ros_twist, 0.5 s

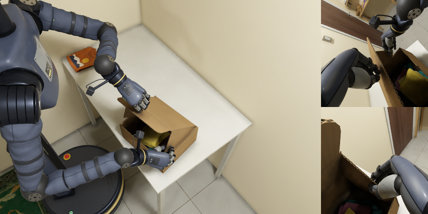R 514 -268 962, 56 58 -59, 69 -72 -4, 0, tips 15 36 124, 21 51 124, 5 50 124, -13 61 121, -28 49 109. L 428 -135 1107, 34 8 -94, -42 91 -7, 0, tips 14 -43 124, 21 -54 125, 4 -50 125, -12 -51 121, -27 -53 110. Base. Camera 347 -730 1933, 16 56 -81, 96 -27 0

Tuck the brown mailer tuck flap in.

right_twist: {linear: {x: 0.010, y: -0.012, z: -0.019}, angular: {x: 0.21, y: 0.04, z: 0.10}}
right_gripper: {position: 0.000}
right_thumb: {thumb_x: 0.000, thumb_y: 0.000, thumb_z: 0.000}
right_index: {index_x: 0.000, index_y: 0.000, index_z: 0.000}
right_middle: {middle_x: 0.000, middle_y: 0.000, middle_z: 0.000}
right_ring: {ring_x: 0.000, ring_y: 0.000, ring_z: 0.000}
right_little: {little_x: 0.000, little_y: 0.000, little_z: 0.000}
left_twist: {linear: {x: 0.015, y: -0.027, z: 0.020}, angular: {x: -0.34, y: 0.04, z: -0.02}}
left_gripper: {position: 0.000}
left_thumb: {thumb_x: 0.000, thumb_y: 0.000, thumb_z: 0.000}
left_index: {index_x: 0.000, index_y: 0.000, index_z: 0.000}
left_middle: {middle_x: 0.000, middle_y: 0.000, middle_z: 0.000}
left_ring: {ring_x: 0.000, ring_y: 0.000, ring_z: 0.000}
left_little: {little_x: 0.000, little_y: 0.000, little_z: 0.000}
cmd_vel: {linear: {x: 0.000, y: 0.000}, angular: {z: 0.000}}
